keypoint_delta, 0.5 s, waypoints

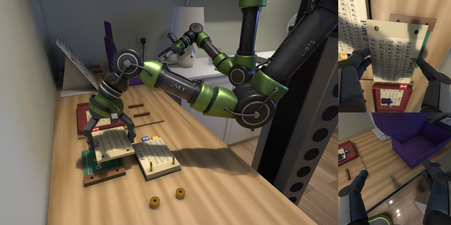R -46 254 1069, -81 59 8, 10 -1 100, 120, tips 0 -69 146, 12 68 147, -12 68 147. L -166 358 482, -1 100 0, -91 -1 -41, 96, tips 0 56 146, 12 -58 147, -12 -57 147. Base. Camera 423, 1 47 88, 100 -2 0

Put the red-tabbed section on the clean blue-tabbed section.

R500500500500499495501500504t500500500i500500500m500500500 L609494508515501505488500493t500478500i500519501m500519501 B500500500
